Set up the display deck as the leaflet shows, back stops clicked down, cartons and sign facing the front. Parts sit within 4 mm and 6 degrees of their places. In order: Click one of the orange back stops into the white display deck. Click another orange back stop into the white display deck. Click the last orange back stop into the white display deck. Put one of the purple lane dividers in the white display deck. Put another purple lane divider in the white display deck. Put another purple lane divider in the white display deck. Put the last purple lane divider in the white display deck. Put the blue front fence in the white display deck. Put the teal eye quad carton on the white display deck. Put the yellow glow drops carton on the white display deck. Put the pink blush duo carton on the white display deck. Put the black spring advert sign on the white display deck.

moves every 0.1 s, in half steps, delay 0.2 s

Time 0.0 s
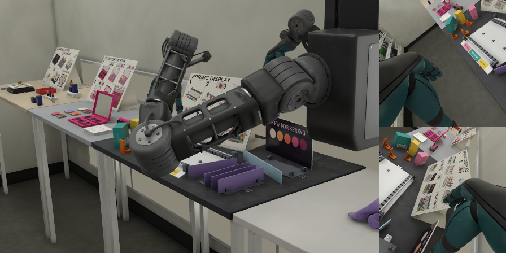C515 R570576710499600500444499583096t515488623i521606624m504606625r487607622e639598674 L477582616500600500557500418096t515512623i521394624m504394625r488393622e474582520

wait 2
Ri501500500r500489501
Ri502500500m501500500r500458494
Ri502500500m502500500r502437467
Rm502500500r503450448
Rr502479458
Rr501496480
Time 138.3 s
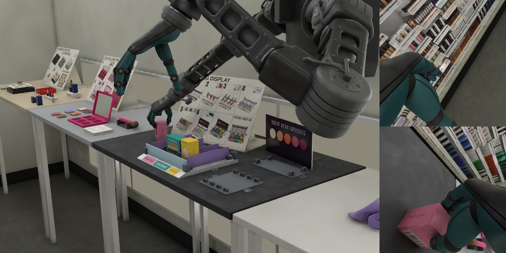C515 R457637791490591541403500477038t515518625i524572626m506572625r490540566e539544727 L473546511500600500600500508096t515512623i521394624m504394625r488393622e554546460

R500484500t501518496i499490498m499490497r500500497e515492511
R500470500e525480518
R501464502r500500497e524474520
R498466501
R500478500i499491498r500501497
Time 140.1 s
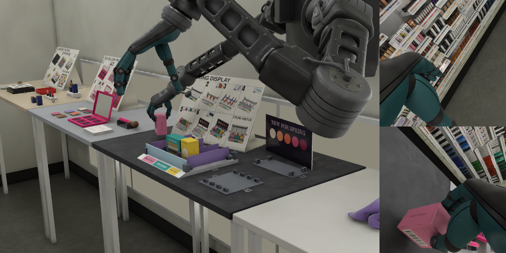C515 R457629791490591541403500477036t515520624i524571625m506571625r490542556e546543730 L473546511500600500600500508096t515512623i521394624m504394625r488393622e554546460

Re507524495
R500500500500500500500e506526493
R500500500e505524491
Re502524490
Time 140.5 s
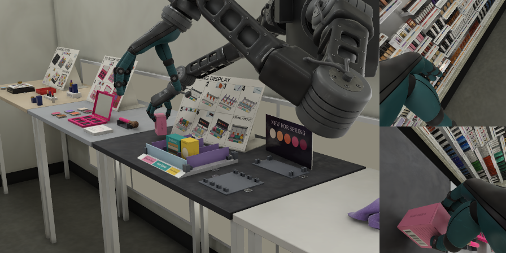C515 R457629791490591541403500477036t515520624i524571625m506571625r490542556e548547729 L473546511500600500600500508096t515512623i521394624m504394625r488393622e554546460

Re502526488
Re501528487
Re500530485
Re498530484
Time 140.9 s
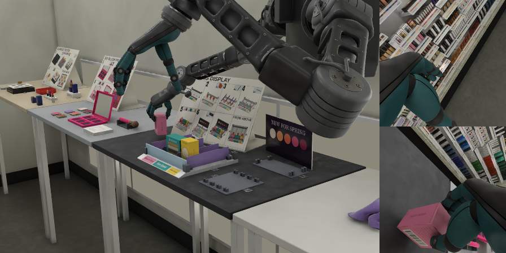C515 R457629791490591541403500477036t515520624i524571625m506571625r490542556e549552727 L473546511500600500600500508096t515512623i521394624m504394625r488393622e554546460

Re494530481
Re491530478
Re488528477
Re486528476
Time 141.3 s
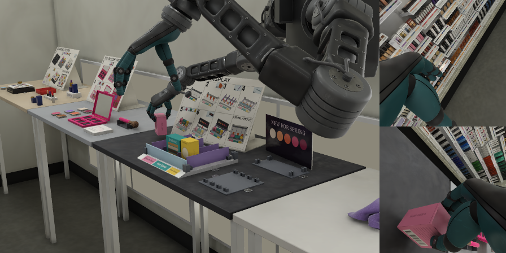C515 R457629791490591541403500477036t515520624i524571625m506571625r490542556e549558723 L473546511500600500600500508096t515512623i521394624m504394625r488393622e554546460

Re483526475
Re478524474
Re477520475
R499500498e482516482
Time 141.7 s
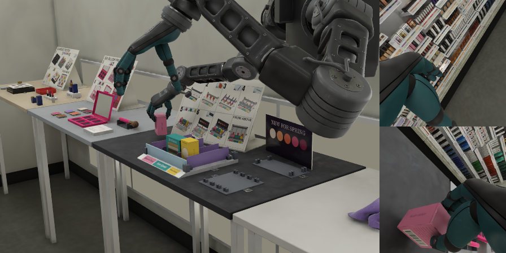C515 R457629791490591541403500477036t515520624i524571625m506571625r490542556e546564718 L473546511500600500600500508096t515512623i521394624m504394625r488393622e554546460

Re490508491
hold
hold
hold
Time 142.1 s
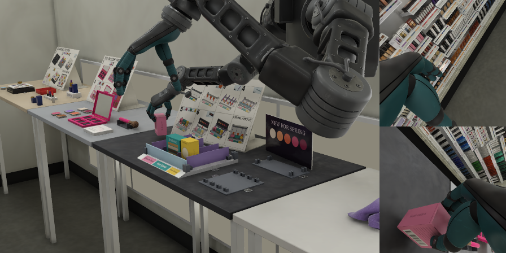C515 R457630791490591541403500477036t515520624i524571625m506571625r490542556e542567714 L473546511500600500600500508096t515512623i521394624m504394625r488393622e554546460

R501492482497498499500
R504482457497494499500
R509470429495488498500
R511462407495484498500
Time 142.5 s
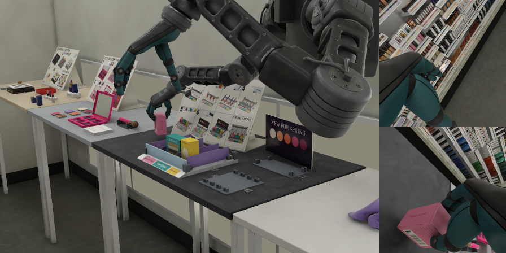C515 R457628788490591540403500476036t515520624i524571625m506571625r490542556e543568713 L473546511500600500600500508096t515512623i521394624m504394625r488393622e555546460

R511454396493482499500
R511454391493482499500
R510452390492482497500
R510452390492482497500e535522479
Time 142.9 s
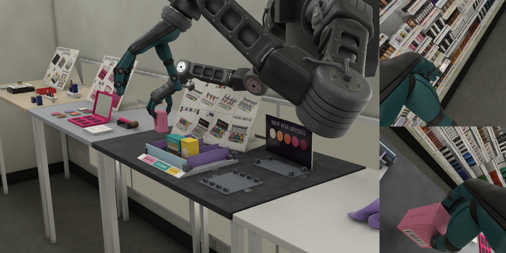C515 R459620769487592536406500465036t515520624i524571625m506571625r490542556e556577709 L473546511500600500600500508096t515512623i521394624m504394625r488393622e554546460

R510452390492482497500e528520480
R511456391492482497500e524516484
R511462396492482497500e518512486
R508470406492482497500
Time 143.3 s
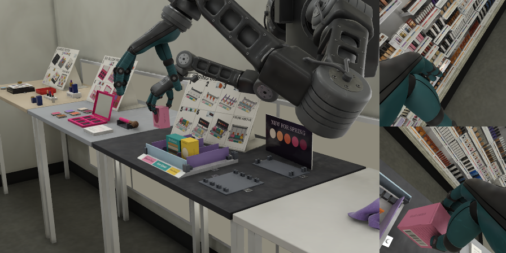C515 R462610745485594530411501454036t515520624i524571625m506571625r490542556e565582704 L473546511500600500600500508096t515512623i521394624m504394625r488393622e554546460

R505490429494488496500
R503508455497492497500
R502510478
R501504491498498501500
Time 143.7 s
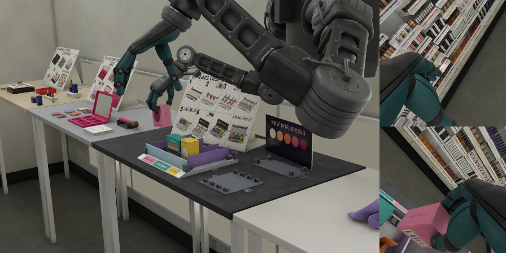C515 R463606728484596525416501445036t515520624i524571625m506571625r490542556e568584702 L473546511500600500600500508096t515512623i521394624m504394625r488393622e554546460

R500500500
hold
hold
R505508502503500501500
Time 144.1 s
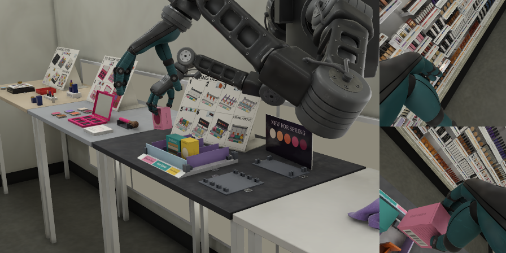C515 R463607726484596524417500444036t515520624i524571625m506571625r490542556e569585701 L473546511500600500600500508096t515512623i521394624m504394625r488393622e554546460

R510518502504498505500
R509534501
R504544498
R499550498
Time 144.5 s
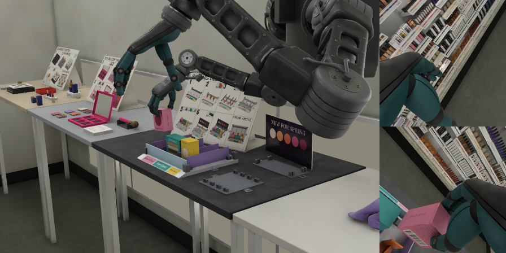C515 R465609727482595526418500443036t515520624i524571625m506571625r490542556e571585700 L473546511500600500600500508096t515512623i521394624m504394625r488393622e554546460

R500548500
R500538500
R500526500
R497514503503500501500
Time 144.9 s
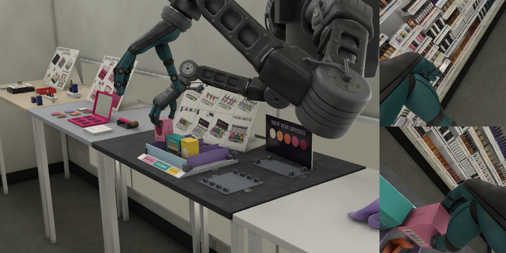C515 R465619726482595526418499443036t515520624i524571625m506571625r490542556e572587697 L473546511500600500600500508096t515512623i521394624m504394625r488393622e554546460

R498506505503500503500
R501508502507500506500
R506514493511500506500
R508518488512500508500
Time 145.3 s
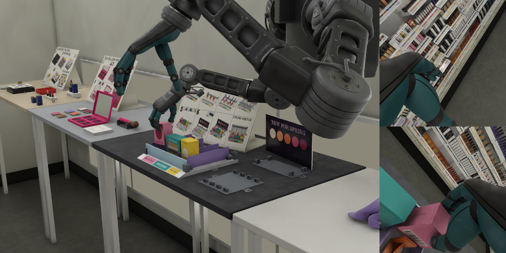C515 R464622727480594527418499443036t515520624i524571625m506571625r490542556e573587696 L473546511500600500600500508096t515512623i521394624m504394625r488393622e554546460

R508516488512500508500
R507510495m501491497r500501500
R502504499
R498500501501500502500
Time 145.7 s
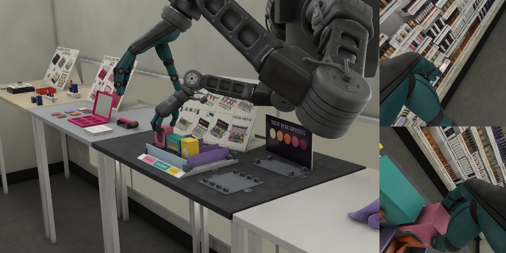C515 R466625725476590535418500443036t515520624i524571625m506571625r490542556e577589693 L473546511500600500600500508096t515512623i521394624m504394625r488393622e554546460

hold
hold
hold
hold
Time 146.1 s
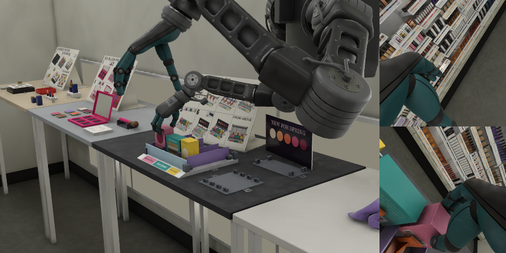C515 R466626725475590536418499443036t515520624i524571625m507571625r490543556e578589692 L473546511500600500600500508096t515512623i521394624m504394625r488393622e554546460

R503512501e500504489
R503524501503502501500
R502528499
R502524499
R501520502
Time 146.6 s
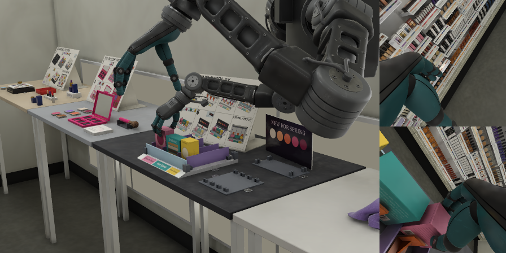C515 R466628726475590536417500444036t515520624i524571625m507571625r490543556e578590690 L473546511500600500600500508096t515512623i521394624m504394625r488393622e554546460

R500518500
hold
hold
hold
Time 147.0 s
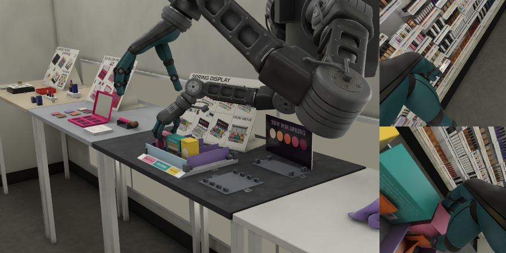C515 R466633726475590537417500444036t515520624i524571625m507571625r490543556e578590689 L473546511500600500600500508096t515512623i521394624m504394625r488393622e554546460

R500502500t501509498i499495499m500496499
Rt499500500i500499500m500499500
Rt500498500i500502500m500502500
Rt500497500i500505500m500504500
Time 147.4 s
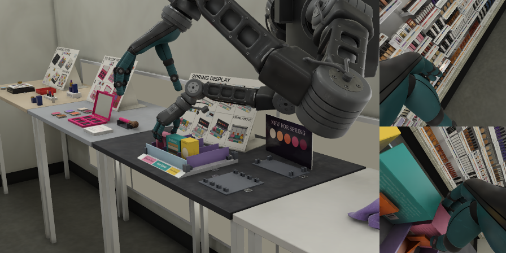C515 R466633726475590537417500444037t515519624i524571625m507571625r490543556e578590689 L473546511500600500600500508096t515512623i521394624m504394625r488393622e554546460

Rt500492500i500511500m500511500r500499502
Ri500509500r500498506
Rt500496500i500505500m499506500r500497507
Rm499501500r500498506
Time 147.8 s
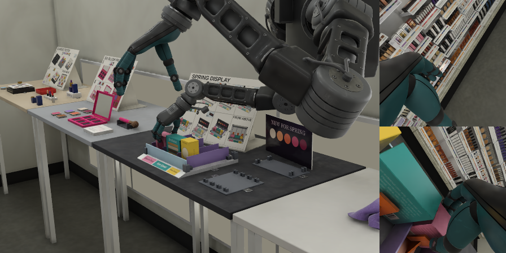C515 R466633725475590537417500444047t515515624i524577625m507577625r490543556e578590689 L473546511500600500600500508096t515512623i521394624m504394625r488393622e554546460

Rt500501500r500499504
Rt500501500r500500503
hold
hold
